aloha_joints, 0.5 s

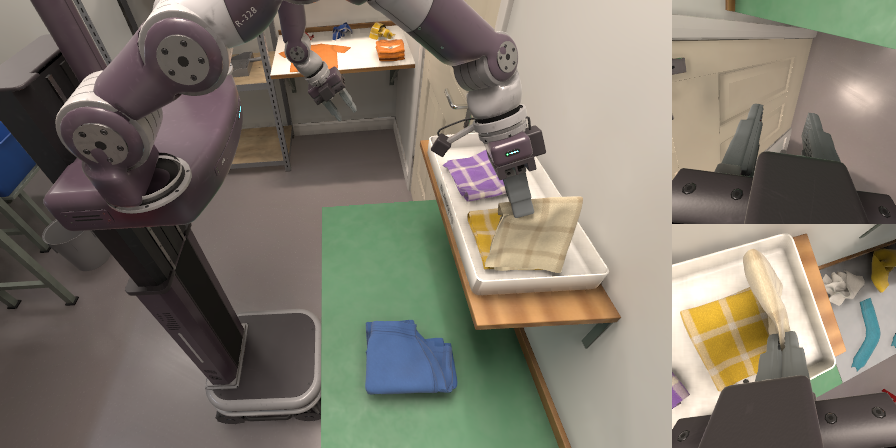R joints -5 57 -9 83 139 -38 -137, 638 -224 1231, 33 -37 -87, -19 -93 33, 4. L joints 39 18 64 96 -39 -29 -89, 376 353 1081, 51 2 -86, -86 0 -51, 41. Torso joints 982. Base. Camera 371 -630 1653, -4 68 -73, 100 -2 -7
[0.672, 0.315, 1.120, 1.669, -0.681, -0.503, -1.552, 0.44, -0.094, 0.994, -0.165, 1.442, 2.433, -0.666, -2.394, 0.05, 0.982, 0.000, 0.000, 0.000]

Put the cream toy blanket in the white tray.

[0.672, 0.315, 1.119, 1.669, -0.682, -0.503, -1.552, 0.44, -0.174, 1.042, -0.155, 1.400, 2.365, -0.722, -2.319, 0.04, 0.982, 0.000, 0.000, 0.000]
